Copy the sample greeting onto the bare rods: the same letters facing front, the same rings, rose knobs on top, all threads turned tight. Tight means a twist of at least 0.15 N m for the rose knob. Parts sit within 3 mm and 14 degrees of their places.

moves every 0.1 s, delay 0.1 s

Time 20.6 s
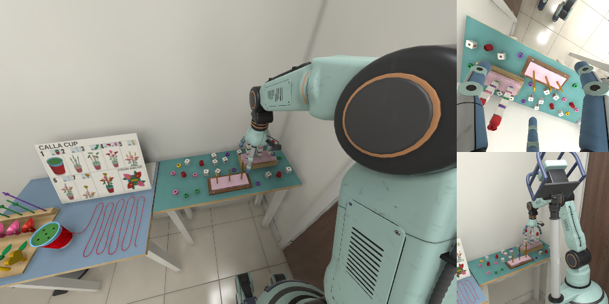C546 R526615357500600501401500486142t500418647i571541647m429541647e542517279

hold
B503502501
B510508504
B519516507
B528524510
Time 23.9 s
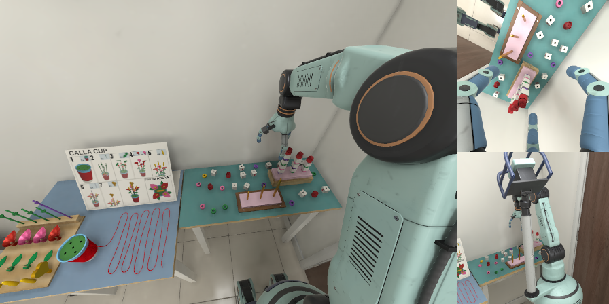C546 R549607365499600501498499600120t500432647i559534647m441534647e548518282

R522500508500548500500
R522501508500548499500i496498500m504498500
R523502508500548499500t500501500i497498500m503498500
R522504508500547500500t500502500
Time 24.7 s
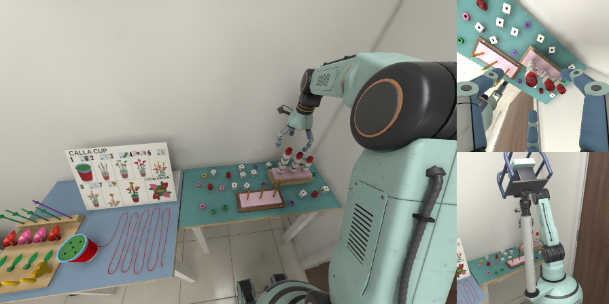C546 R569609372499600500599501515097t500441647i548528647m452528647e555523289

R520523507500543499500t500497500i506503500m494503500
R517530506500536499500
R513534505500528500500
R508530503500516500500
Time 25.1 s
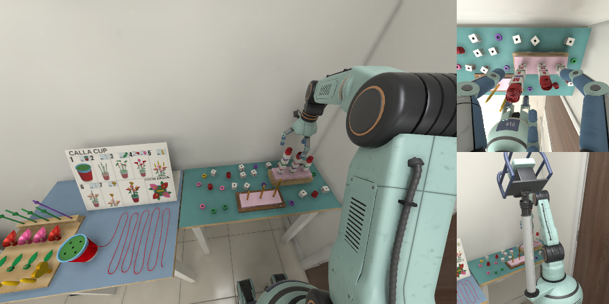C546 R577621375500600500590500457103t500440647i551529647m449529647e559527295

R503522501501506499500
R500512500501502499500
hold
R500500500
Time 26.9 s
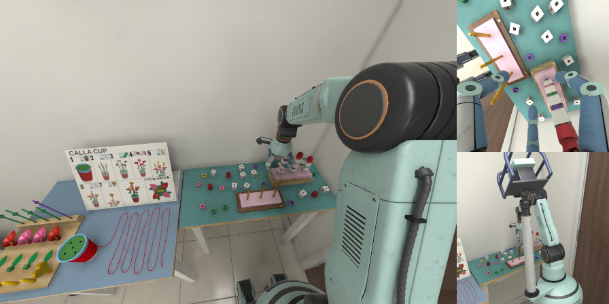C546 R551634361500600501566499575082t500450647i542524647m458524647e549522289

R464510481500458500500t500505500i496497500m504497500
R464511481500460500500t500505500i496497500m504497500
R462512480500460500500t500505500i495498500m505498500
R460512479500461500500t500506500i495498500m505498500
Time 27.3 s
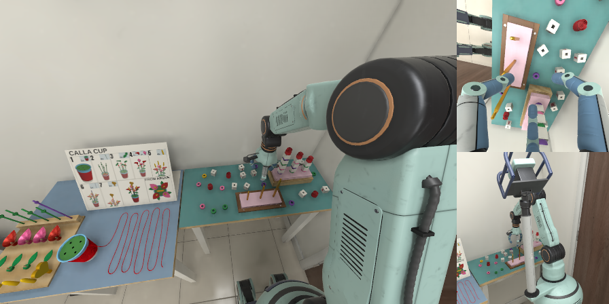C546 R535638352500600501509499600070t500458647i538521647m462521647e544521286

R458513477499464501500t500506500i495497500m505497500
R456515476499467501500t500506500i495497500m505497500
R454517476500473501500t500506500i495497500m505497500
R451519474500479500500t500506500i495497500m505497500
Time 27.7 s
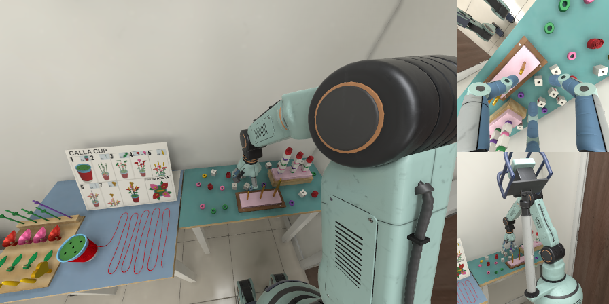C546 R517644343500600501455499589057t500465647i532519647m468519647e537521284

R449521472500488500500t500505500i495497500m505497500
R448523472t500505500i495497500m505497500
R451526473499499501500t500502499i497498499m503498499
R456528476499500501500t500510496i488493495m512493495
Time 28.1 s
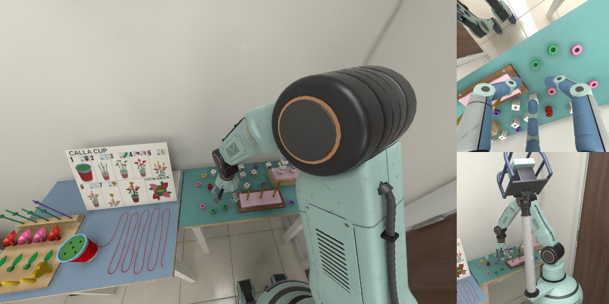C546 R495653331500600501438499578044t500472647i526515647m474515647e526524285

R470525484t500501500i499499500m501499500
R484519492t500506498i492495497m508495497
R494510496t500496502i503502502m497502502
R499503499
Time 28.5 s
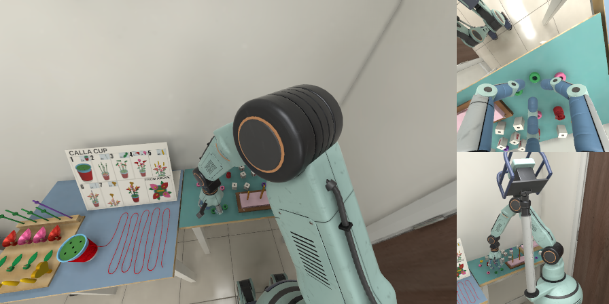C546 R482664323500600500437500578031t500477645i520512645m480512645e516530288

hold
hold
hold
R500506502
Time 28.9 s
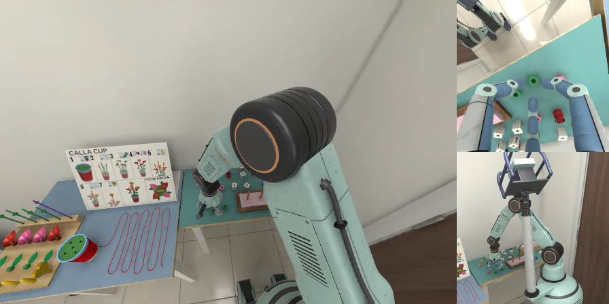C546 R481665323499600500438500578036t500474647i522513646m478513646e515530288

R500513503
R501517503m499500500
R501518503501500500500
R500517501
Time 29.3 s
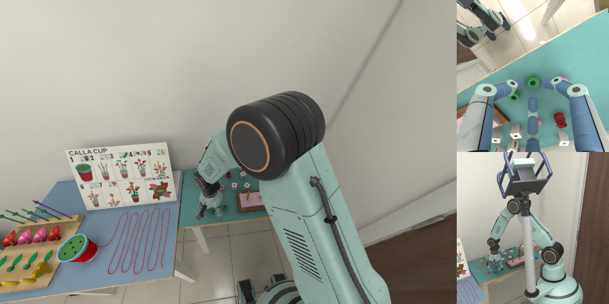C546 R481669324499600500438500578036t500474647i522513646m478513646e513533291

R500514500
R500508500
hold
hold
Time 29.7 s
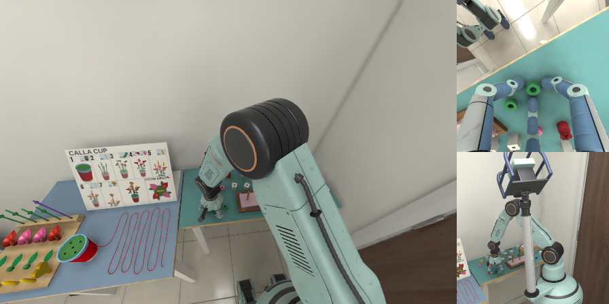C546 R481675325499600501438499578037t500474647i522513646m477513646e511537294

Rt500506500i495497500m505498500
Rt500512500i490494500m510494500
Rt500512500i490494500m510494500
Rt500502499i498499499m502499499
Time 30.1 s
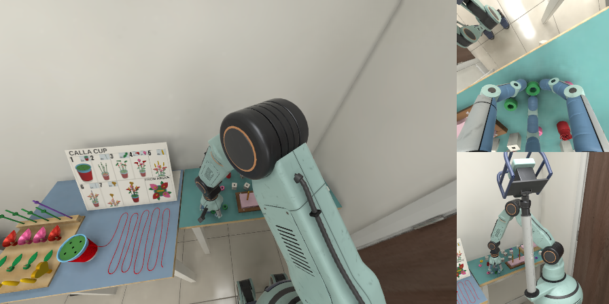C546 R481675325499600501438499578024t500481647i517510647m482510647e511537294

Rt500503497i495497496m505497496
Rt500504497i494496496m506497496
Rt500506498i493496497m507496497
hold
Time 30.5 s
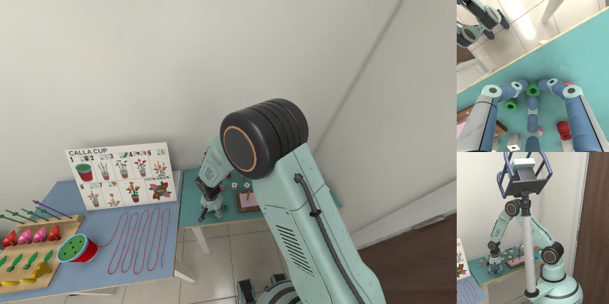C546 R481675325499600501438499578022t500482646i516509646m483510646e511537294

hold
hold
R501493500
R504484501
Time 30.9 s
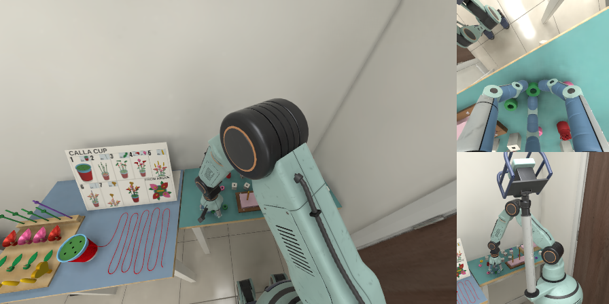C546 R482675324499600501438499578022t500482647i516510646m483510646e511537294

R515476504500497500500
R528470507500495500500
R540466511500493500500
R548464513499492500500
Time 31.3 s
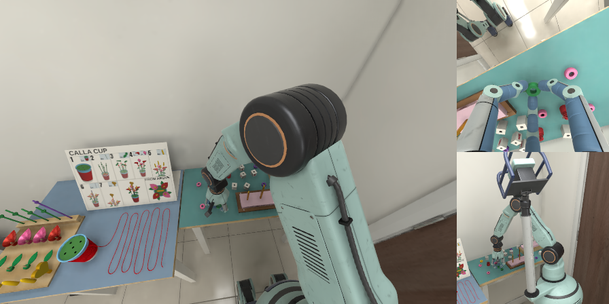C546 R490663327499600501434499575022t500482647i516510646m483510646e518530290

R551464513499491500500
R553465514500491499500
R554468514500491499500
R554470514500491499500
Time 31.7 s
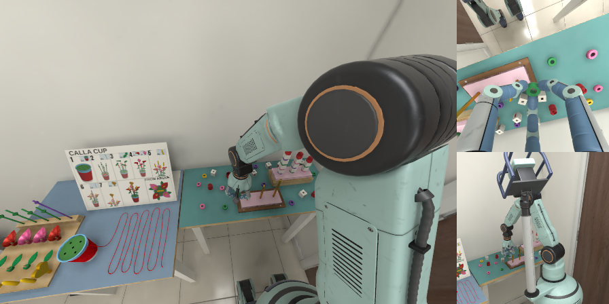C546 R513648332499600501424498565022t500482647i516510646m483510646e534520282

R553473514500491499500
R549478513500491499500
R537487510499494499500
R523496506499496499500
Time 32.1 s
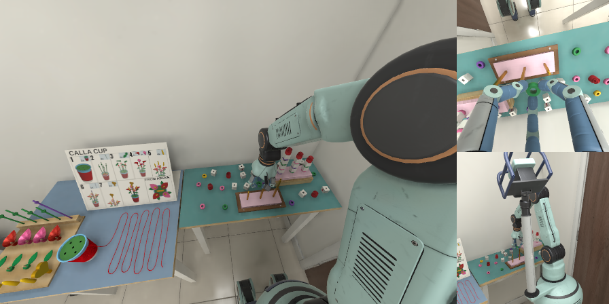C546 R532638337498600501417498556022t500482647i516510646m483510646e544515276

R511500504
Ri494495498m507498498
hold
hold
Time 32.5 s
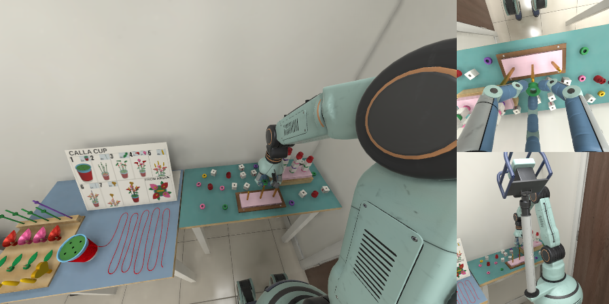C546 R539637339499600500415499553022t500482646i516510647m483510646e546515276

hold
R500504498
R501508497
R501511499
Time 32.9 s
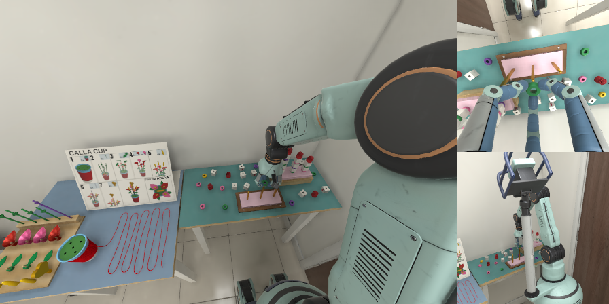C546 R539638338499600500415499553022t500482646i517509647m483511647e545515277

R500515500i493496496m506496497
R500523500
R500531500
R500536500
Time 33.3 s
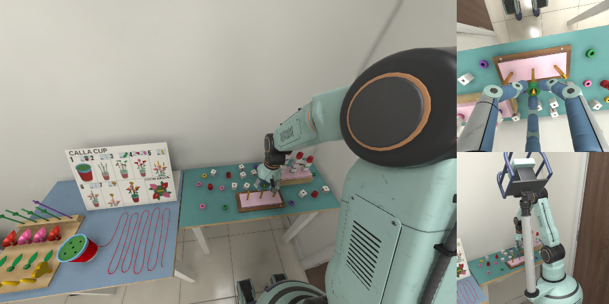C546 R539646338499600500415499553022t500482647i516509646m483510646e545518281

R500539500
R500534500
R501524500t500504498i495497498m505497498
R501512500t500501499i498499499m502499499
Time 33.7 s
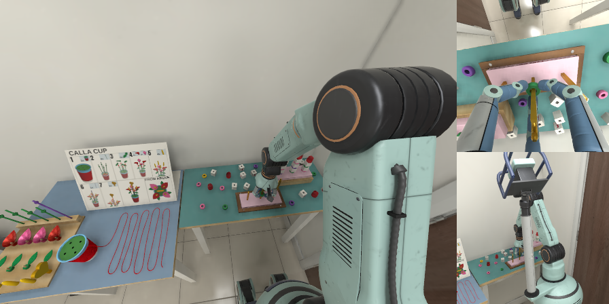C546 R539662338499600500415500553022t500482647i516509646m483510646e544525292

Rt500499500i501500500m499501500
Rt500497500i503501500m497502500
Rt500495500i504502500m496502500
Rt500494500i505503500m495502500
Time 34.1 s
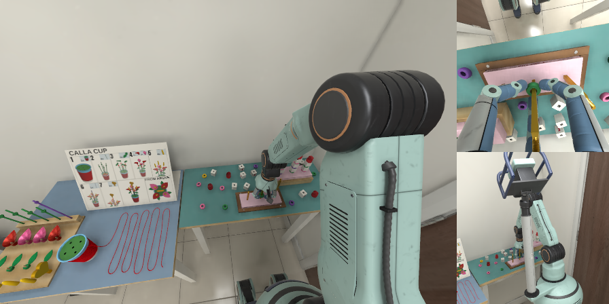C546 R539663339499600500415499553026t500480646i518510647m481511647e544527294

Ri503502500m498501500
hold
hold
hold
R499491500
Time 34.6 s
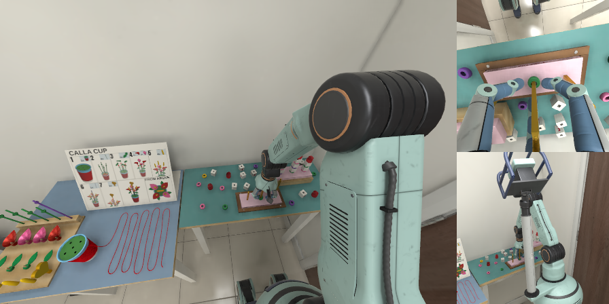C546 R539663339499600500415499553035t500475647i522512647m478513647e544527294

R499479500
R500462500
R500451500
R500454499
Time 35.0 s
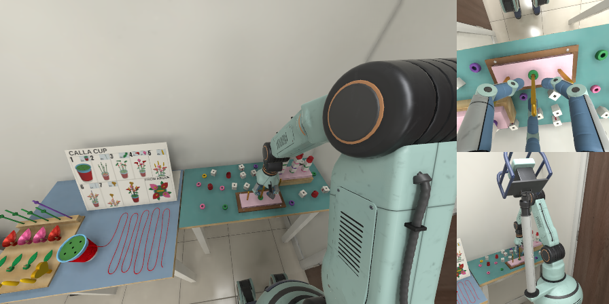C546 R539651338499600500415499553035t500475647i522512647m478513647e544522288

R501464497500499500500t500499500i501501500m499501500
R507479488500496500500
R515491478500493500500
R525505470500486499500
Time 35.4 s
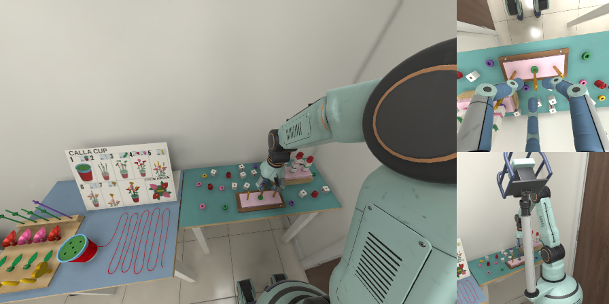C546 R541638335499600501413499549037t500474647i523513647m477513647e546515275

R535516468500479499500
R542525474500475500500
R543530484499474500500
R543535495499472499500
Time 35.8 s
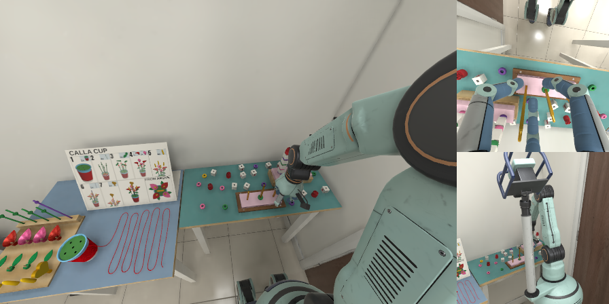C546 R556646323499600501402499520037t500474647i523513647m477513647e550513271

R541536506500472499500
R536534519501474499500
R530531527501477499500
R519522526500484499500
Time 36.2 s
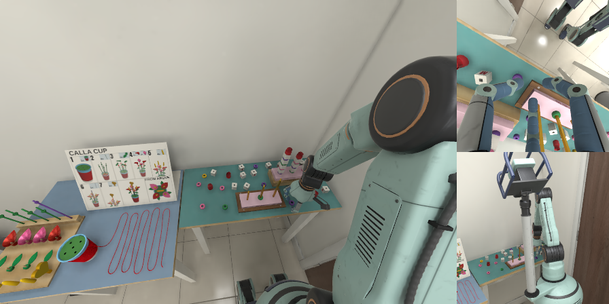C546 R573661327500600501402500480037t500474647i523513647m477513647e558521286

R509512521500492499500
R503505512501497499500
R501501504501499499500
hold
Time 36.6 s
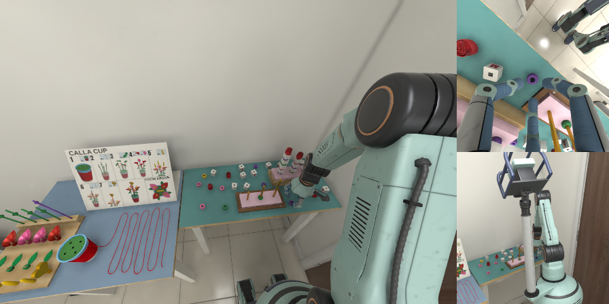C546 R577665334500600501405501469037t500474647i523513647m477513647e562527294

hold
hold
R500509500
R500519500
R500523500
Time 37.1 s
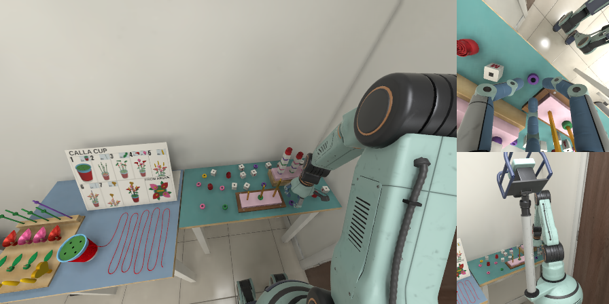C546 R577667334501600501405501469037t500474647i523513647m477513647e562528296

R500521500
R500513500
hold
hold
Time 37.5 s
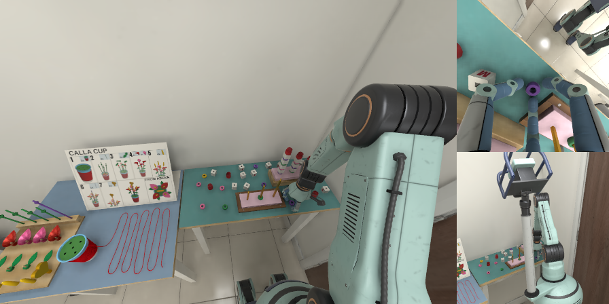C546 R577675334501600501405501469037t500474647i523513647m477513647e563533301

Rt500506500i495497500m505497500
Rt500512500i490494500m510494500
Rt500512500i490494500m510494500
Rt500502499i497498499m503498499
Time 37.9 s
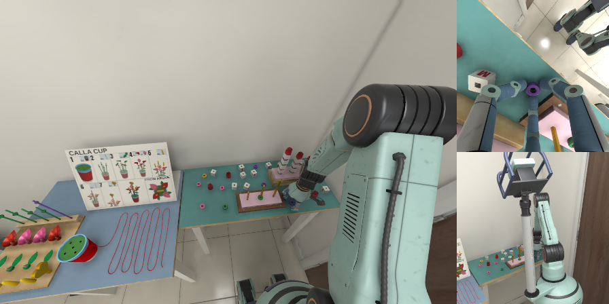C546 R577675334501600501405501469024t500481647i517510647m483510647e563533301

Rt500503497i494496496m506496496
Rt500504497
Ri494497497
Rm505497498
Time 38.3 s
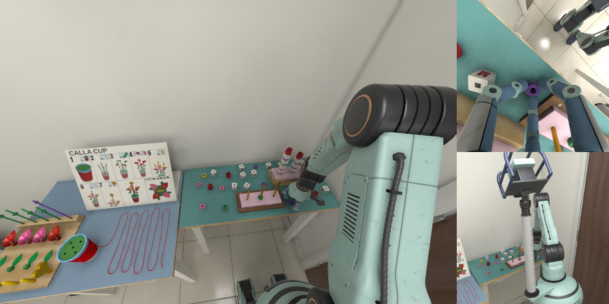C546 R577675334501600501405501469022t500482646i517509646m484509646e563533301

hold
hold
R500490500i495498498
R500477500
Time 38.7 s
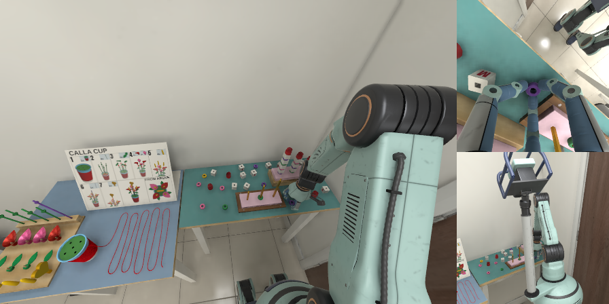C546 R577675334501600501405501469022t500482646i517509646m483509646e563533301

R499461500
R497448501
R494441502
R490438503
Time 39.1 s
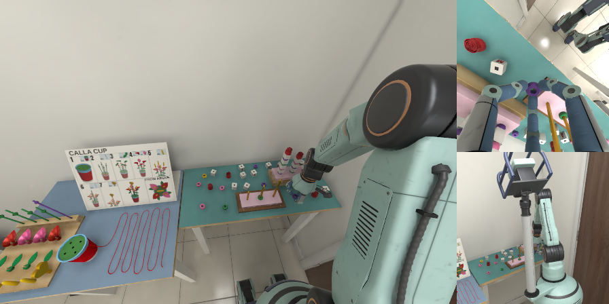C546 R576656335501600502405501469022t500482646i517509646m483510646e560524290

R483438505499500501500
R475443507
R468460509
R464476511
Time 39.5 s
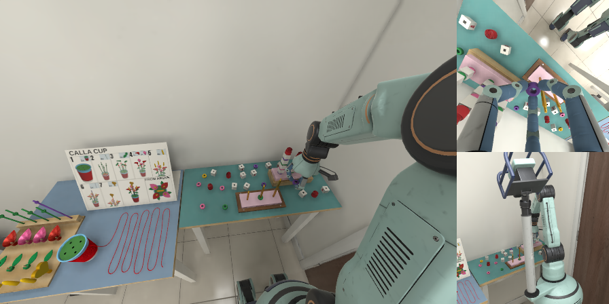C546 R568631337500600501405501469022t500482646i517509646m483510646e554513273

R468491510
R477501507
R487504503500501501500
hold
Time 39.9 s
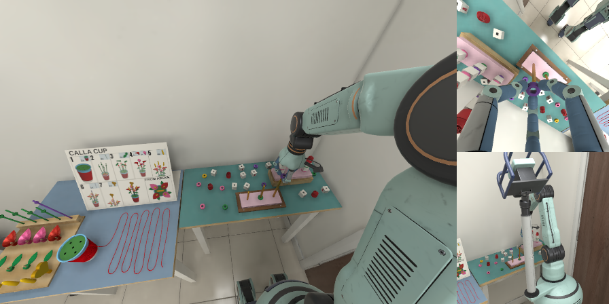C546 R556627340500600501405500469022t500482646i517509646m483510646e550513271

hold
hold
hold
R500504501
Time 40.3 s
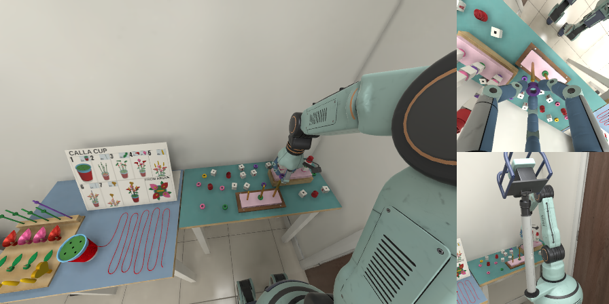C546 R555628340500600501405500469022t500482646i517509646m483510646e550513271

R500509501
R500512501
R500514501
R500522500
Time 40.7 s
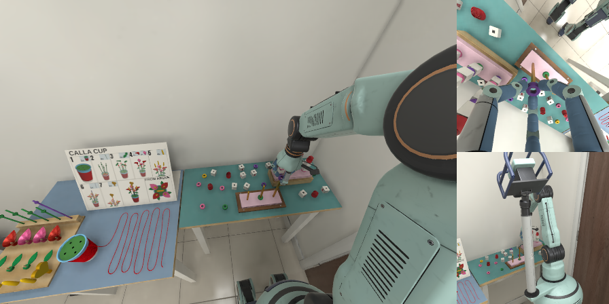C546 R555632341500600501405500469022t500482646i517509646m483509646e550514273

R500530500
R500537500
R500539500
R500532500
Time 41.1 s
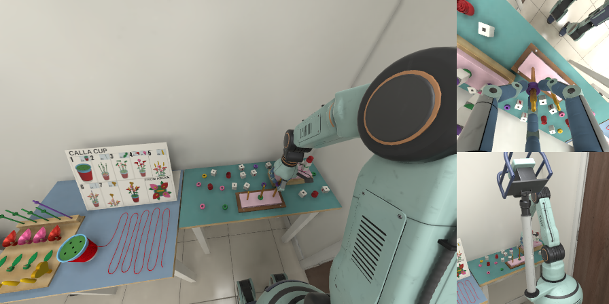C546 R555645341500600500405500469022t500482646i517509646m483509646e550518282

R500523500t500503499i496498498m504497498
R500512499t500501500i499499500m501499500
R500504499t500499500i501501500m499501500
Rt500497500i503502500m497502500
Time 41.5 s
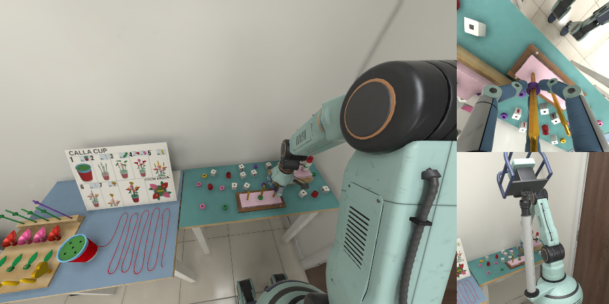C546 R555654341500600501405500469023t500481647i517510647m483510647e551522289

Rt500495500i504503500m496503500
hold
Rt500497500
Rt500498500
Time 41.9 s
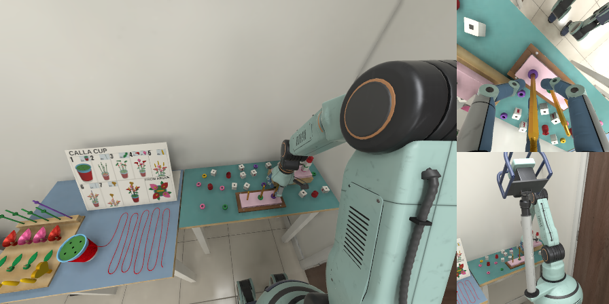C546 R555654341500600501405500469033t500476647i521512647m479512647e551522289

Ri501500500m499500500
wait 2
R500491500
R500481500
R500465501
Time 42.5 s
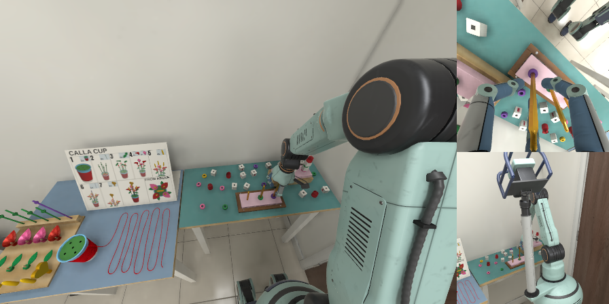C546 R555653341500600501405500469034t500475647i522512647m478513647e551521288

R500455500
R500453500
R498461500t500499500i501501500m499501500
R490476502499503500500
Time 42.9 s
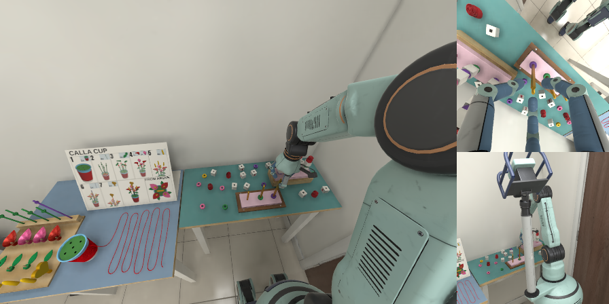C546 R555633341500600501405500469034t500475647i522512647m478513647e550515276

R480488505500507500500t500499500
R466499508500512500500t500499500
R454504509500517500500
R448510510500519500500
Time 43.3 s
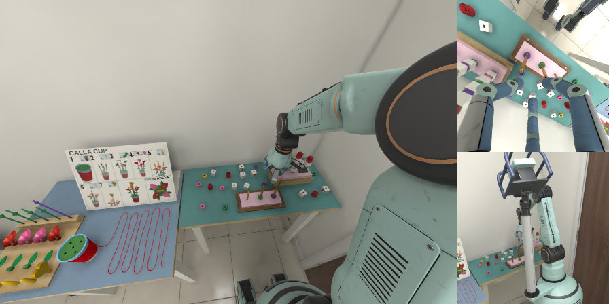C546 R544629343500600501401500483037t500474647i523513647m477513647e548514273

R445513511500520501500
R446515511500520501500
R446516511500520501500
R445518510500520501500
